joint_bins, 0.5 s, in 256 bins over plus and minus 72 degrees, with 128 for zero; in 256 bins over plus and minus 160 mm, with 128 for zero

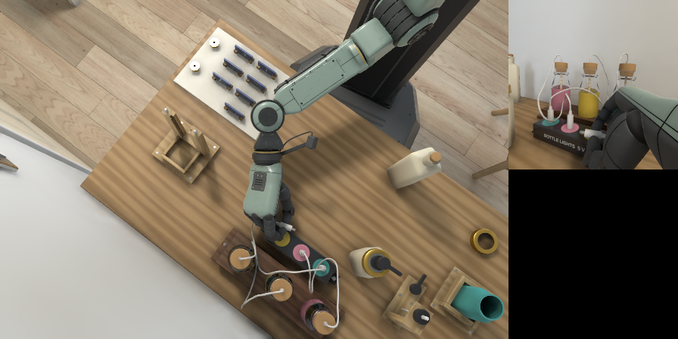R joints 29 0 80 73 -56 -51, 589 -34 42, 35 60 -72, 92 -6 39, 0, tips 22 43 128, 25 68 130, 8 55 76, -14 52 67. Torso joints 736. Camera 669 -71 1032, -17 -9 -98, -46 89 0

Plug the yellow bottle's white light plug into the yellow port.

128 129 130 132 122 92 0 127 123 131 127 133 131 128 128 127 128 128 128 128
